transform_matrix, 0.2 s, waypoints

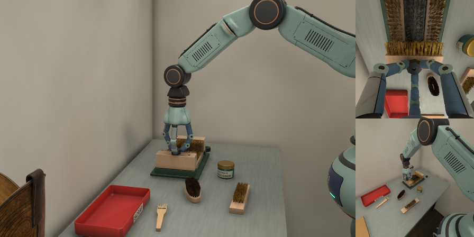R 590 -117 100, 0 0 -100, -86 52 0, 26, tips 0 -22 146, 17 10 146, -19 11 145. Base. Camera 357 1185 529, 17 -96 -24, -98 -18 1
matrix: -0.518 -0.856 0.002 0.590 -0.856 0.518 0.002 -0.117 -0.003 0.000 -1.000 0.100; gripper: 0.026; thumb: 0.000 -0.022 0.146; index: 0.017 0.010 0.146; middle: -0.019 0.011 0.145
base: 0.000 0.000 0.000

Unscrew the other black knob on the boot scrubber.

matrix: -0.433 -0.901 0.001 0.592 -0.901 0.433 0.002 -0.118 -0.003 0.000 -1.000 0.101; gripper: 0.011; thumb: 0.000 -0.007 0.139; index: 0.001 -0.003 0.135; middle: -0.005 0.000 0.137
